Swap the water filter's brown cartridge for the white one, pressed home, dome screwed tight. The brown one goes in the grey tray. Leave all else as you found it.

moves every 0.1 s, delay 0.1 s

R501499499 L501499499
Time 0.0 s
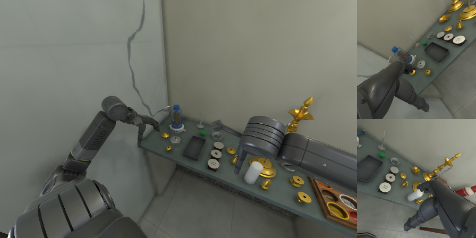C534 R557593318500600500562500579096t515488623i521606624m504606625r487607622l472604602e605556252 L462599358500600500438500421096t515512623i521394624m504394625r487393622l472396602e402601301 E539533

R500496499e499490500 L501496499
R500489499e499473498 L500489499e502493500
R501480499e499460496 L500480499e503486501
R501474499e498457495 L501474499e502480502
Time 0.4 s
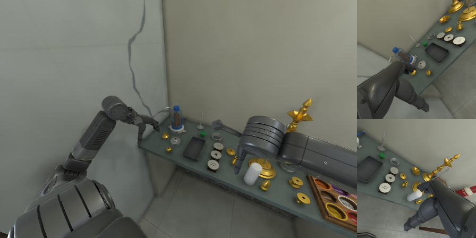C533 R557593318500600500562500579096t515488623i521606624m504606625r487607622l472604602e606554251 L463599358500600500438500421096t515512623i521394624m504394625r487393622l472396602e402602302 E539533

R501472499e497458496 L501472499e501477502
R501475499e497461497 L501474499e501478501
R501480499e497467498 L501479499e501481499
R501486499e498473499 L501486499e502486496
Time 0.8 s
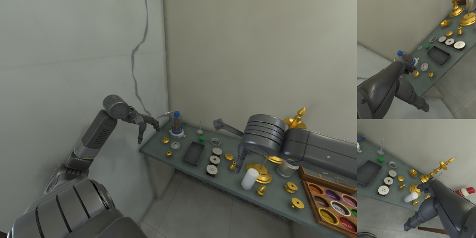C533 R559592320500600500562500579096t515488623i521606624m504606625r487607622l472604602e606546251 L464598360500600500438500421096t515512623i521394624m504394625r487393622l472396602e404602305 E539533

Re498483500
hold
R500501499
hold
